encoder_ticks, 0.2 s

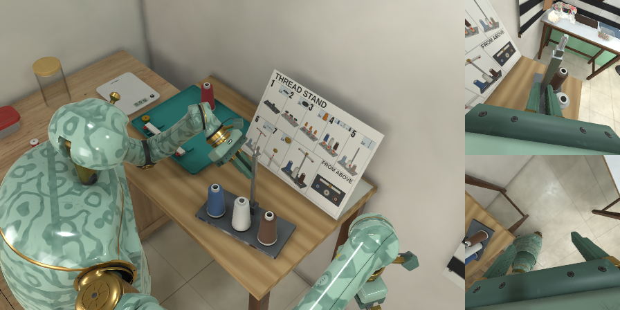R joints 119 50 -88 77 -136 143 153, 530 -355 326, 0 0 -100, 0 -100 0, 110. L joints 33 25 -11 129 89 -108 -151, 487 133 186, 51 -61 -61, -76 -64 0, 11. Torso joints 309. Base. Camera 168 -726 1236, 20 65 -73, 96 -29 0
3406,2612,1042,2920,498,3670,3790,110,2424,2336,1918,3517,3065,819,326,11,309,0,0,2048

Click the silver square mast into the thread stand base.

3405,2612,1042,2920,499,3670,3790,110,2428,2337,1916,3517,3064,818,327,0,310,0,0,2048
